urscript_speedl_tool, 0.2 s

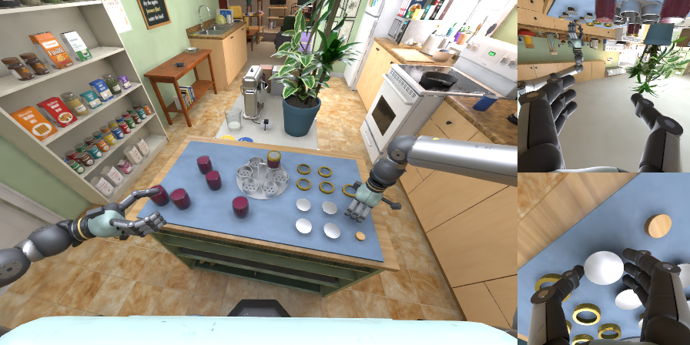R 394 615 355, -1 100 -2, -64 -2 -77, 59, tips 0 -39 145, 23 36 147, 0 38 147, -23 36 147. L -297 429 261, 90 2 43, -43 -1 90, 84, tips 0 51 145, 23 -50 147, 0 -50 147, -23 -50 147. Base. Camera 1544, 0 74 67, 100 0 0

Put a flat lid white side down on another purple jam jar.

speedl(in_tool([-0.135, 0.118, -0.058, 0.00, 0.01, -0.63]), a=5) # right
rq_move(142) # right
set_thumb([0.000, 0.000, 0.000]) # right
set_index([0.000, 0.000, 0.000]) # right
set_middle([0.000, 0.000, 0.000]) # right
set_ring([0.000, -0.005, 0.000]) # right
speedl(in_tool([-0.001, -0.002, 0.001, 0.00, 0.00, 0.00]), a=5) # left
rq_move(84) # left
set_thumb([0.000, 0.000, 0.000]) # left
set_index([0.000, 0.000, 0.000]) # left
set_middle([0.000, 0.000, 0.000]) # left
set_ring([0.000, 0.000, 0.000]) # left
set_base([0.000, 0.000, 0.00])
